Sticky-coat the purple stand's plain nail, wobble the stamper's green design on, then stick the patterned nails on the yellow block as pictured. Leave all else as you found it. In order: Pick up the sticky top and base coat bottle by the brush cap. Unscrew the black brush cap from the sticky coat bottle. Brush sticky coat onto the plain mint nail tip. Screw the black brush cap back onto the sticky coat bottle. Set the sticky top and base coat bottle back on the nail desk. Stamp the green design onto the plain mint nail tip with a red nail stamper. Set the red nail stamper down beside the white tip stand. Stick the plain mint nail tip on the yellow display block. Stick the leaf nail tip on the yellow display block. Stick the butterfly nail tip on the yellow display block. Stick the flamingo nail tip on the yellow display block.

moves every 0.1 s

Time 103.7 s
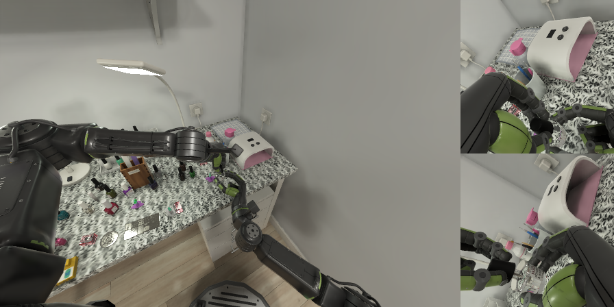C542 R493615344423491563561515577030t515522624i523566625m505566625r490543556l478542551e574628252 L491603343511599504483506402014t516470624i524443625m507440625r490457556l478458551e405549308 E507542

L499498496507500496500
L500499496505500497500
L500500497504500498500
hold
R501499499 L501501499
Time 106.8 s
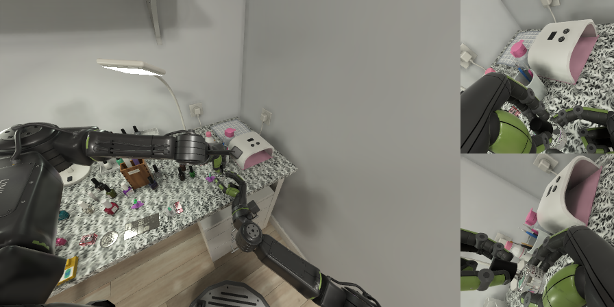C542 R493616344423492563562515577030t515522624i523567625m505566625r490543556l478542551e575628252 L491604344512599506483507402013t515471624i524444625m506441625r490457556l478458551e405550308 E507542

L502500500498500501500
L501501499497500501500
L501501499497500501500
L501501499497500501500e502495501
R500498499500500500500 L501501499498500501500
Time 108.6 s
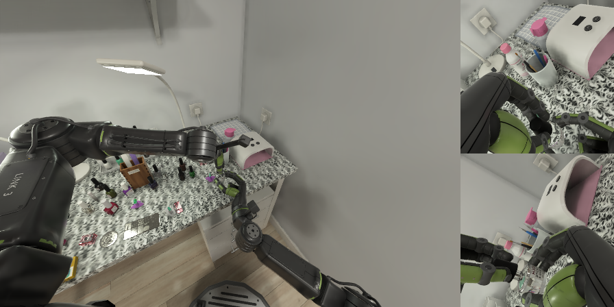C542 R493615344423492563561516577030t513522624i523567625m505567625r490543556l478542551e575628252 L491604344513599502513500401013t513470624i524444625m506440625r490457556l478458551e411549311 E507542

L500501498500500498500
L501501498500515499500
L501501499499523499500e479499489
L501501499499525499500
L501501498500526498500
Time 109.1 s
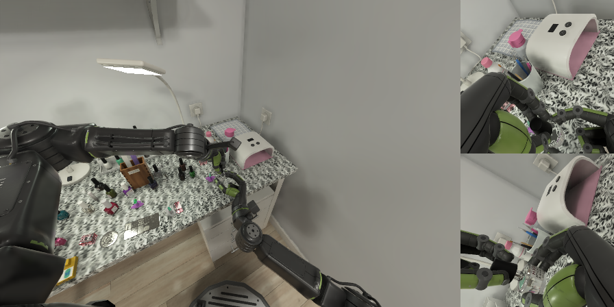C542 R493616344423492563562516577030t513522624i523567625m505567625r490543556l478542551e575628252 L491604344515599497489499401013t514470624i524444625m506440625r490457556l478458551e405549308 E507542

L502501498500527498500t503477492
L502500499500527498500t503480493i499505498m499515492
L502498499500523498500t502483495i499503499m499514494e491497493
L501498499500507499500t502484495m500513494
L501498499500490500500t501484495
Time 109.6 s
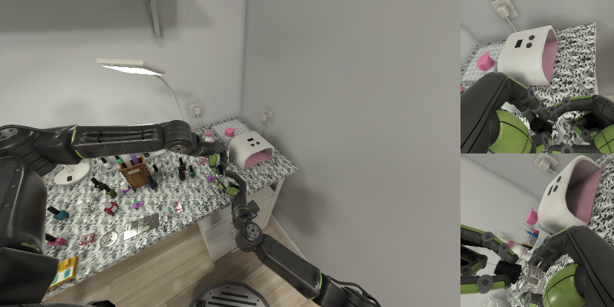C542 R493615344423491563561515577030t514522624i523567625m505567625r490543556l478542551e575628252 L491605343516598490455498411013t515470624i524443625m506440625r490457556l478458551e399550303 E507542

L501499498500483501500t501482494i499505498m500514493
L501499498500482501500t501479493i499506498m499515492
L501498499501483501500t502477492i498507497m499516491
L501498499501485500500
L501498499500491500500
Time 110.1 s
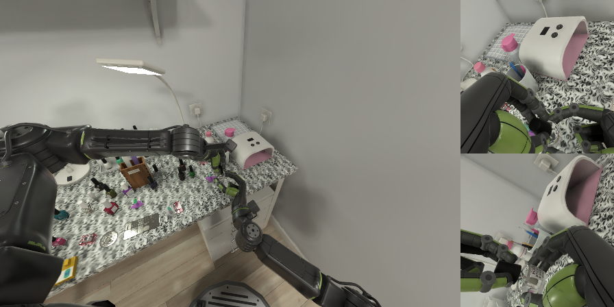C542 R493615344423492563561515577030t514522624i523567625m505567625r490543556l478542551e575628252 L491605343517598496482499402013t512470623i523445625m504440625r490457556l478458551e403550306 E507542

Lt505478492i499506498
hold
hold
hold
R502499500500494500500 L501498499501511500500
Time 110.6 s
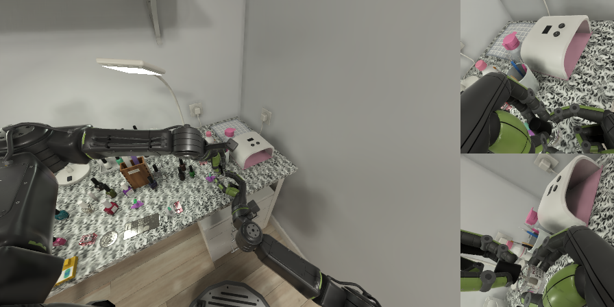C542 R493615344423492563561515578030t514522624i523567625m505567625r490543556l478542551e575628252 L491605343517598496483499401012t512470623i524444625m504440625r490457556l478458551e403550306 E507542

R502499502500488501500 L501499499502523500500
R502499502500486501500 L501499499502527499500
R502499502501485501500 L501499498501528499500t501482494m501514493e489499492
R502499502501485501500 L501499498501528499500t500485496i498505498m502513494
R502499503500486501500 L501499498501528499500
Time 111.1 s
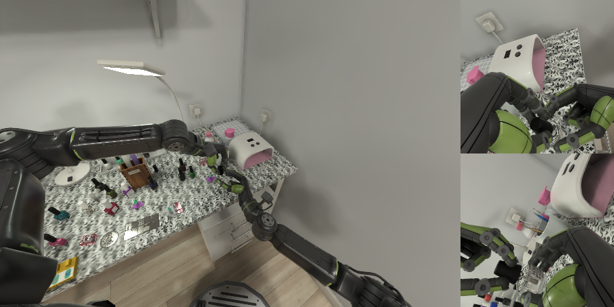C542 R493616344408489538537516592030t514522624i523566625m505567625r490543556l478542551e586622256 L491606343514598489435501424013t516470624i524443625m506440625r490457556l478458551e397551302 E507542

R501500503500486500500 L501500498501528500500
R501499503501486501500 L501499498502528500500t500483494
R501499503501485501500 L501499497501528499500t500484495i499504499
R501499503501485500500 L501499497501528499500
R501499503500486500500 L501499498501528500500m499513494
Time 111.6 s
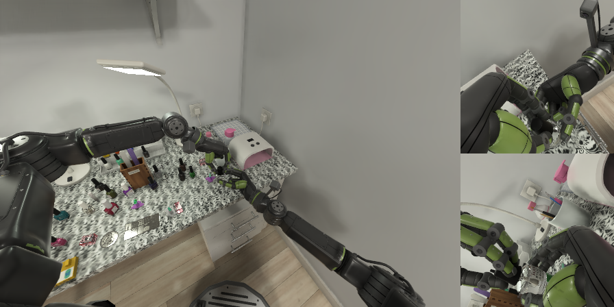C542 R493615345401488512510515598030t513522624i523566625m505567625r490543556l478542551e590618261 L491606342508599485406503467014t516471624i524443625m507440625r490457556l478458551e399555304 E507542

R501499503500486501500 L501499498501528500500e515507510
R501499503501486501500 L501499498501528500500
R501499503501486500500t506538486i498481494 L500499498501528500500t500484495
R501499503501486500500 L500499498501528500500
R500498504501486500500 L500499499501528500500
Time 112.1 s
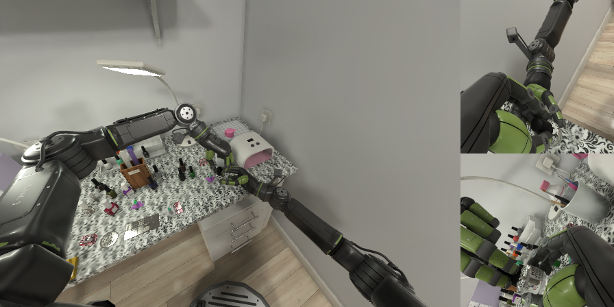C542 R493615346402486487485514598030t513521624i524566625m505567625r490543556l478542551e588616266 L491606342501599484401503515014t515471624i524443625m506440625r490457556l478458551e409559310 E507542

R500499503500486500500 L500499499501528501500e527500513
R500499503500486500500 L500499499501527501500
R500498502500485500500 L499499499501527500500
R499498502500485500500 L499499498500527500500
R499499502500486500500 L499500499500528501500
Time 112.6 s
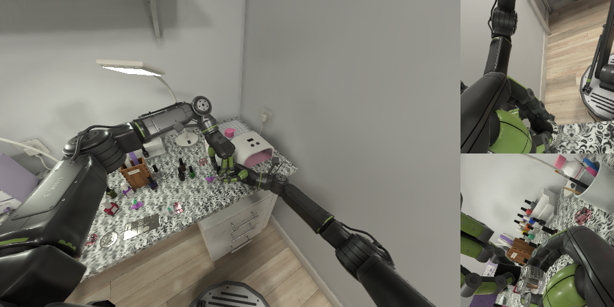C542 R493615346410485458456514589030t514522624i524566625m505567625r490543556l478542551e582611276 L490606342492599486425503566014t515471624i524443626m506440625r490457556l478458551e423560316 E507542

R499499502500486500500 L499499499500528501500e532495508
R499498502500485500500 L499499499500527501500
R499498501501485500500t506538486i497480493m501481492 L499499499501527501500
R498499501501485500500 L499499499501528501500e529495503
R498499501500487500500 L499499499500526501500
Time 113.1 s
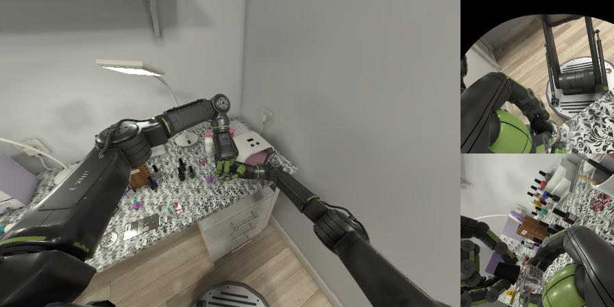C542 R492615346425485435434514574030t516521625i524566625m507566625r490543556l478542551e569603289 L489606343486599492469503595014t515470624i524443626m506440625r490457556l478458551e439557319 E507542

R499498499500492500500m499483492 L500499499500516500500t499484495e516489501
L500500499500505500500
Lt499483494i499505498
R501498498 Lt500481494i499506498m499514493
Lt501479492i499507497m499516492
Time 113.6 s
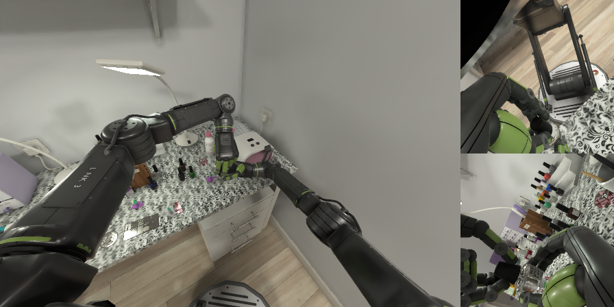C542 R492615346428485432431514571030t516521625i524566625m508566625r490543556l478542551e564600292 L489605343485599493478504597013t515470624i524444625m506440625r490457556l478458551e443554319 E507542

Lt501478492i499508497
hold
Li498507497
Lt500483495i498505498m499513494
Lt500494498i499502499m499505498
Lt500501500i500499500m500499500
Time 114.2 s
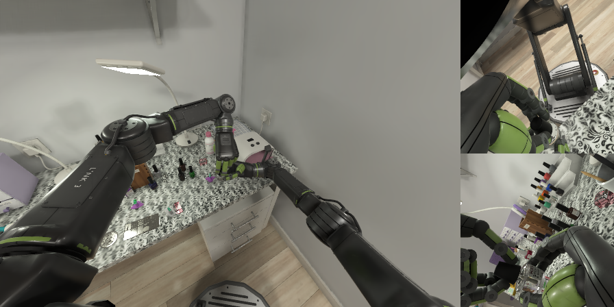C542 R492615346428485432430514571030t516521625i524566625m508566625r490543556l478542551e564600292 L489605343485599493478504597014t515470624i524443625m507440625r490457556l478458551e443554319 E507542

Lt500503500i501497500m500497500
Lt500505500i500495500m501495500
Lt500506501i500489500m500494500r500501502l501502502
Lt500503501i499491500m500494500r500502506l500501503
Rt504539485m498483493 Lt500499500i500495500m500498500r500501504l501502506
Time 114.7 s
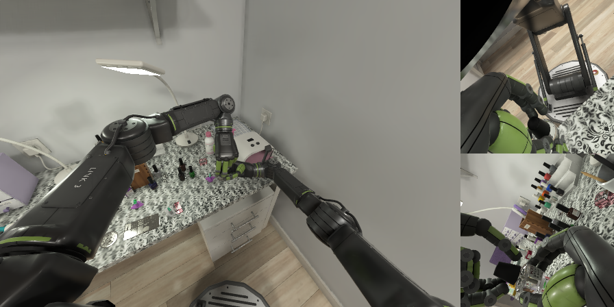C542 R492615346428485432430514571030t516521625i524566625m508566625r490543556l478542551e565600292 L489606343485599493477503597029t514477624i524433625m507432625r490459559l478460553e443555319 E507542

Li500499500r500501503
Lm500501500r500500502l500500503
R500498499e492501500 Ll500500502
Re490504499 Lr500500502l500500502
Re490505498 Lr500500502
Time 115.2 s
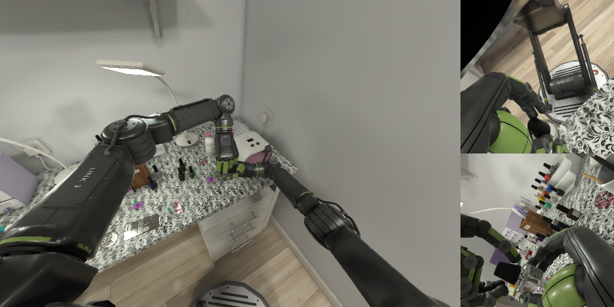C542 R492615346428485432431514571030t516521625i524566625m507566625r490543556l478542551e563601291 L489606343485599493477503597027t515474624i524432625m507432625r490459563l478461558e443555319 E507542

Re491505498 Lr500500502
Re492505497 L500498498501499500500t500503500i500497500m500497500r500500502
R501499498501507501500 L500499498503487500500
R502499498501514501500 L500499499504473499500
R503499496501518502500 L500499498505467499500
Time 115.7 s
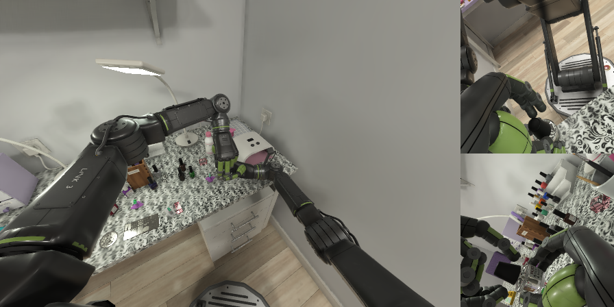C542 R492615346422485440438513577030t516521625i524566625m507566625r490543556l478542551e564609284 L490606343487599494458500591033t514477624i524429625m507429625r490459565l478461559e436555318 E507542

R502498496501519502500 L500498498505466499500e461498493
R502499496500519502500 L500499499505465499500
R502499496500518502500 L500499499504465499500
R501500496500518502500 L500499499504466498500
R501499496500518502500e501511483 L501499499504466498500e468495486
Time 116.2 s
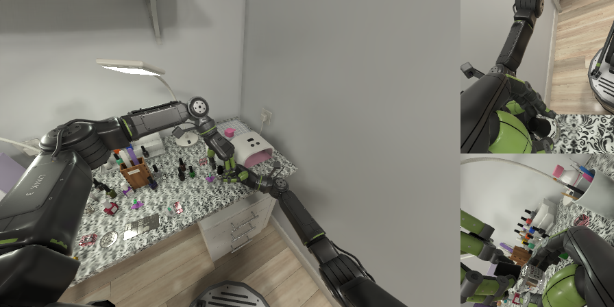C542 R493615346407483467465511593030t516521625i524566625m507566625r490543556l478542551e571622266 L490606343491600496415494552033t514477624i524429625m507429625r490459566l478461559e415554313 E507542

R501499495500518502500e498515470 L501499499503466498500
R501499495500519502500e493516468 L501499499503466498500
R500500495500519502500e494514471 L500500499502465498500
R500499496500518502500e494509475 L501498499502465498500
R500501496500518502500e494508477 L501500499502465498500
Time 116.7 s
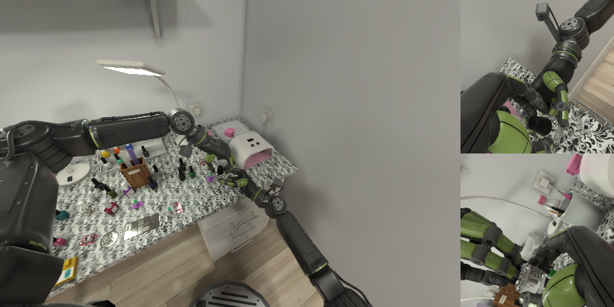C542 R493616346402480504502510599030t516521625i524566625m507566625r490543556l478542551e570629250 L490607343496600499402496482033t514477624i524429625m507429625r490459566l478461559e402549306 E507542

R500500496500518502500e495506480 L502499500501466498500
R500500496499515501500e501503488 L501499499500472498500
R499497497500511501500e510498499 L501499499500478500500
R496494497501509501500e531487521 L501500500500481501500
R500499497500510500500e543478534 L501499500500480500500
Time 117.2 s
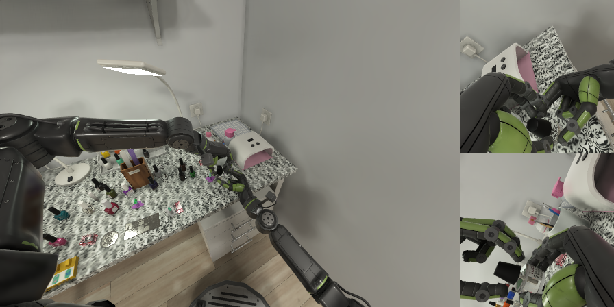C542 R492615346407479529528511595030t516521625i524566625m507566625r490543556l478542551e576629249 L491607343499600499422499437033t514477624i524429625m507429625r490459566l478461559e401544305 E507542

R505503496500514500500e523487519 L501499499500474500500
R503503496499517500500e494503498 L501499499500468501500
R498500495499517500500e479511489 L500498499500465500500
R497500495500518500500e474511488 L500498499500465500500
R497500495500518500500 L501499499500465500500
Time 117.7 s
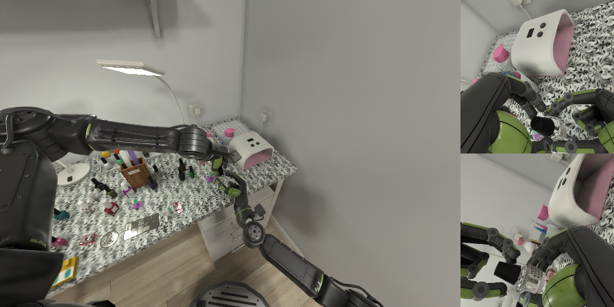C542 R493617345420479556555511583030t516521625i524566625m507566625r490543556l478542551e574628250 L490607343499600499470499405033t514477624i524429625m507429625r490459566l478461559e409542309 E507542

R498500496500516500500 L501499499500469500500
R499499498500510500500 L501499500500481501500
hold
hold
hold
hold
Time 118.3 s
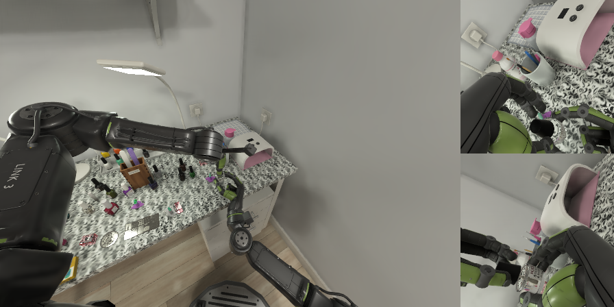C542 R492617344430480568567511573030t516521625i524566625m507566625r490543556l478542551e566631247 L491606344498600499499499400033t514477624i524429625m507429625r490459566l478461559e416542312 E507542

L500501498502500500500m500501500
L499503497503500500500t501495499i499503499m499503499
L499502498502500500500t501496501i500504500m500505500
L500500499
Lt500498501i500503501m500504501
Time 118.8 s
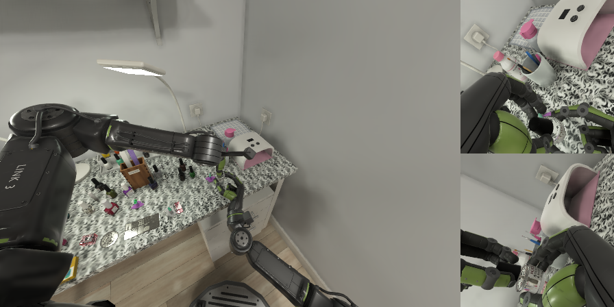C542 R492617344429480568567511573030t516521625i524566625m507566625r490543556l478542551e566631247 L490608343498600502499502400026t515474624i524433625m507433625r490459566l478461559e415543312 E507542

R501499499 Lt500496500i500504500m500505500
Lt500495500i500505500m500505500
Lt500495500i500506500m500506500
Lt500500499i500505500m500501500
Li500506500
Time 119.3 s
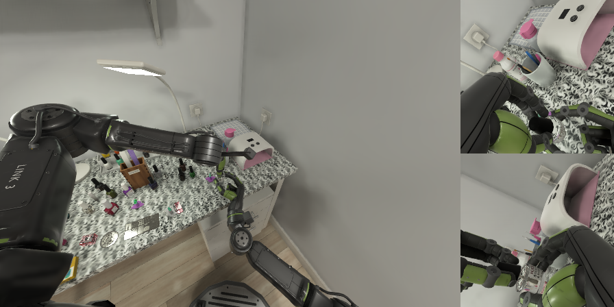C542 R493617344429480568567511573030t516521625i524566625m507566625r490543556l478542551e567631247 L490608343498600502499502400018t515471625i524439626m507438626r490459566l478461559e415543312 E507542

Lt500493498i499502499m500504498
Lt501483496i499505498m499508497r500500498l501500499
Lt502478494i498507497m499510496r500500497l501500497
Lt502480494
Li498508497m500510496r500500497l501500497
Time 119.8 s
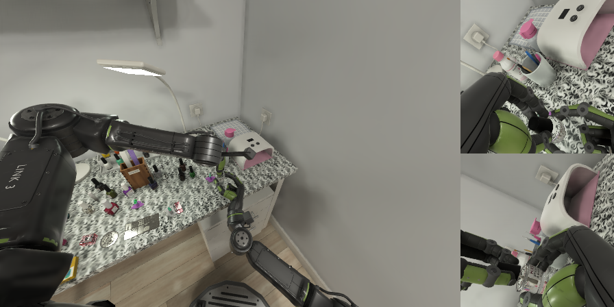C542 R493617344429480568567511573030t516521625i524566625m507566625r490543556l478542551e567631247 L490608343498600502499502400015t515469624i524440625m506439626r490459563l479461557e415543313 E507542

Lr500500497
Li499509497m500511496l500500498
Lr500500497l500500498
R501498499500499500500 L501499499500502500500
R501498500500494500500 L501499499500512500500t501480494m499511495r500499497l500499498
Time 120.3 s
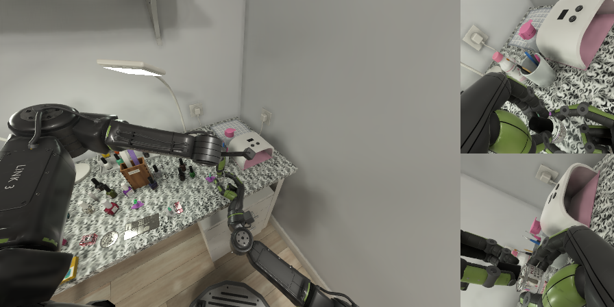C542 R493617344428480567566511574030t516522624i524566625m507566625r490543556l478542551e567631247 L490608343498600502496502400015t516470624i524441625m507439626r490460559l479460553e415543312 E507542

R502498501500489500500 L501499499500522500500l500499498
R502498502500486500500 L501499499500526500500t501479493
R502498502500485500500 L501498499500527500500i498509497m499511495r499499499l500499499e481498489
R502498502500486500500 L501498499500527500500t501478493m499512495
R502497502500486500500 L501498499500527500500r499499499l500499499
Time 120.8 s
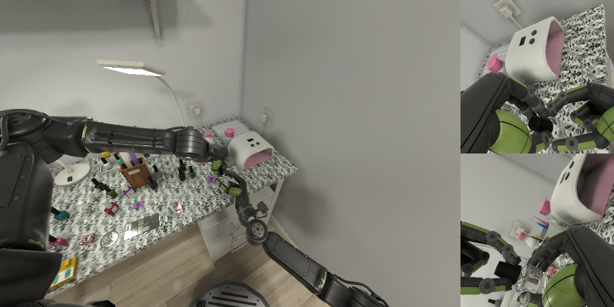C542 R493617345414480546545512589030t516521624i524566625m507566625r490543556l478542551e578627252 L491607343499600502448501414014t516469624i524441625m506439626r490458557l478459551e405543307 E507542

R502498502500486500500 L500499498500527500500t501478492i498510496r500499499
R502497502500486500500 L500499498500527500500t501477492
R502497502500486500500e510494507 L500499499500527500500m500513494
R502497502500486500500e510491511 L501499499500527500500
R501498502500487500500 L501499499500526501500t501475491i497511496m500514494
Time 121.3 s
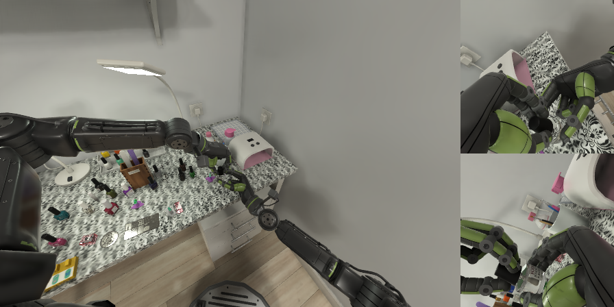C542 R493616346404480522520512597030t515521624i524566625m507566625r490543556l478542551e585623256 L491607343500600501413500450014t516469624i524441625m506439626r490457556l478458551e400544304 E507542

R500498502500487500500 L500499499500524501500
R500498502500487500500 L501500499500525500500
R501498502499486500500 L500499499500527500500
R501498502499486501500 L500499498500527500500e507511506
R500498502500485500500 L501499498500528499500
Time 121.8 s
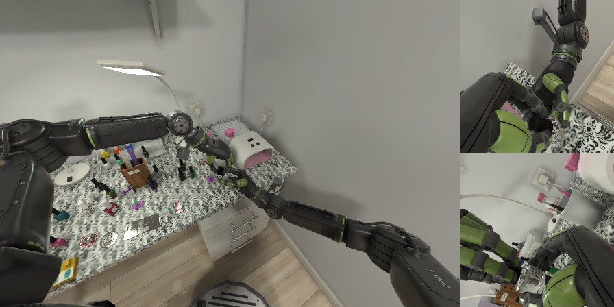C542 R493615346402480497495512599030t515521624i524566625m507566625r490543556l478542551e596601278 L491607343500600501400500497014t516469624i523440625m506439626r490457556l478458551e402549305 E507542

R500498501500485500500 L500499498500528499500
R500498502500486500500 L500499499500527500500
R499498502500486500500 L500499499500527500500e520507512
R499498502499485500500 L500499499500528500500
R499498502499485500500 L500499499501527500500
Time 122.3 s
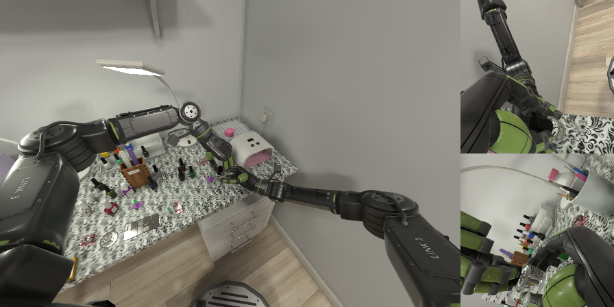C542 R492615346407480470467512594030t515521624i524566625m507566625r490543556l478542551e591585292 L490607343501600500412501548014t516469624i523440625m506439626r490457556l478458551e411554311 E507542

R499498501500486500500 L500499499500527500500t500476491
R499498501500488500500 L500499498500523500500e522499510
R499498500500491500500 L500500499501517500500
R499498500500493500500 L500499499500513500500
R499499500500493500500 L500500498500513501500
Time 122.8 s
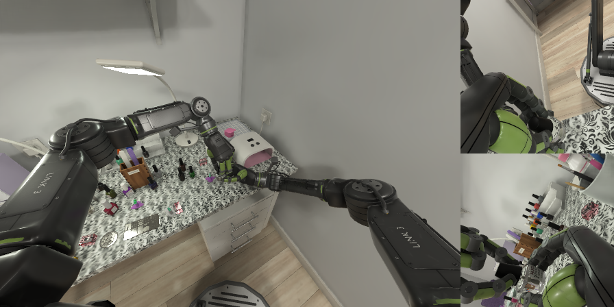C542 R492615346414480453450512586030t515521624i524566625m507566625r490543556l478542551e582581297 L490607343501600499434502575014t517469624i523440625m506439626r490457556l478458551e420555315 E507542

R499499500500493500500 L500500499500513501500
R500499500500494500500 L500499499500513500500
R500498501500494500500 L500499499500513500500t497476491
R500498501500493500500 L500499499500513500500
R500498500500493501500t507539485m499483494 L500499498500513500500t495476491m500512494
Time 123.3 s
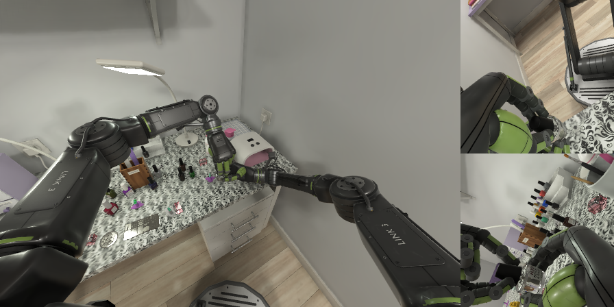C542 R492615346421480442440512579030t514521624i524566625m507567625r490543556l478542551e575582300 L490607343501600498455502589014t519469624i523440625m505440626r490457556l478458551e427555317 E507542

R500499500500493501500 L500499498500513500500
R500499499500495500500 L500499498500509500500t493476491
hold
R501498499500499500500
hold
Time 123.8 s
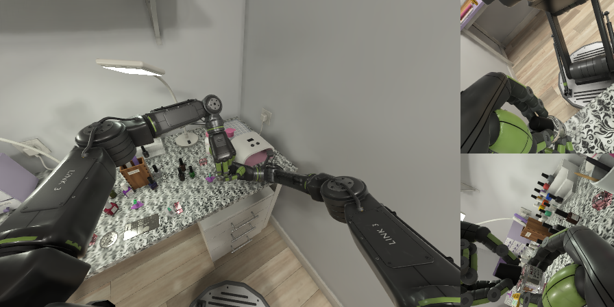C542 R492615346424480438435512575030t515521625i524566625m507566626r490543556l478542551e570583300 L490607343501600498464502593014t519469625i523440625m505440626r490457556l478458551e431555318 E507542

L500500499t492476491
hold
hold
R500498499500497501500 L500499498500506501500t491476491
R499498500499494501500 L500499498499511501500e514496503
R499499500499493501500 L501499499499513500500t490476491i499512496
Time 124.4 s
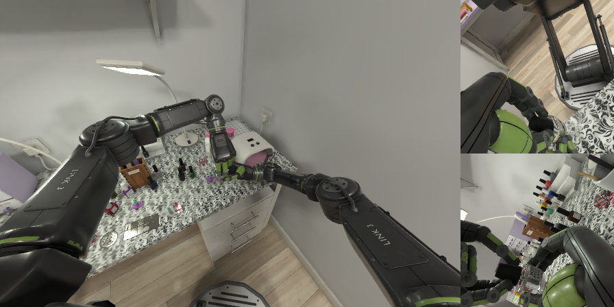C542 R492615346427479435433511573030t515521625i524566625m507566626r490543556l478542551e566584300 L490607343500600498471502596014t518469625i523440625m505440626r490457556l478458551e433554318 E507542

R499498499499494500500 L501499499500512500500
R500498498499496500500 L501499498500508500500
Lt489476490i499507497
R500498498500499500500
hold
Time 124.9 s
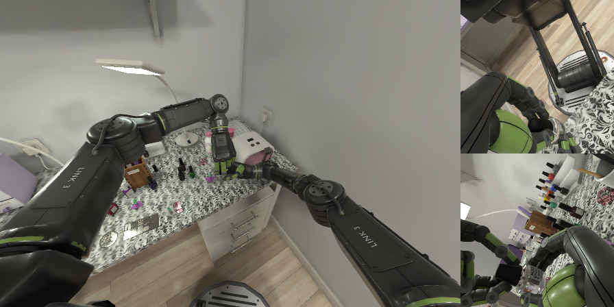C542 R492615346430478432429512569030t514521625i524566625m507566626r490543556l478542551e560587300 L490606343499600497481503598012t519469625i524443625m505440626r490457556l478458551e437554319 E507542

hold
R500498498500504498500t508537486i497483493m498484493 L500498498500501498500
R501497497499510497500t508534488i497485494m498486494 L499498497500501496500t489477491i499506498
R503497496499513496500t508530491i498487496m498488496 L499498497499500496500
R503498496499514497500t508529492i499488497m499490497 L500499497499500497500t491478491i499505498
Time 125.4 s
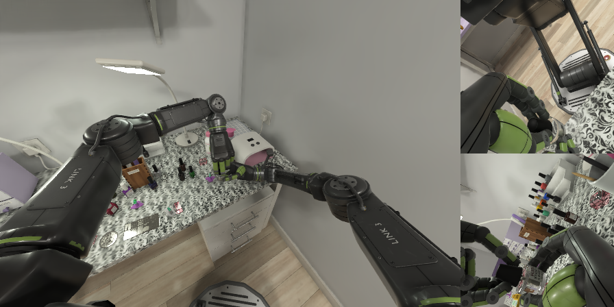C542 R492614346422480441438515577030t515520625i523565625m506566625r490543556l478542551e574581300 L489606343503600496481504598012t517469625i524444624m505439626r490457556l478458551e434555318 E507542

R502498497499513498500t505518496i499493498m500494498
R500498498500507499500t500503499i499499499m501499499 L500499498
Rt500499500i499502500m500501500 Lt493478492i499503499
Rt500497500i500504500m500504500
R500499499t502495500i500509501m500508500r500499501l500499501
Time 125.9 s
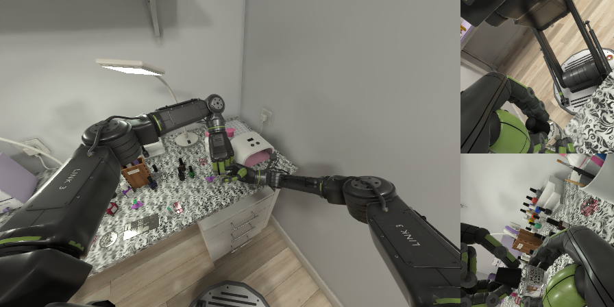C542 R492614346415481451448516584036t513517625i523567625m506567625r490543556l478542551e581580298 L489606343505600496481505598012t508468623i523446623m506436627r490457556l478458551e434555318 E507542

Rt502497500i501507501m500508500r500499502l501498503 Lt502481494i500501500m499518492
Rt502500500r500498506l501498505 Lt506481494m499519491
Rt501503500i500502500m500502500r500499504l500499504
R503500500t500498500i500507500m500507500r500499507 Lt507481494
R510502504r500499505l500500502
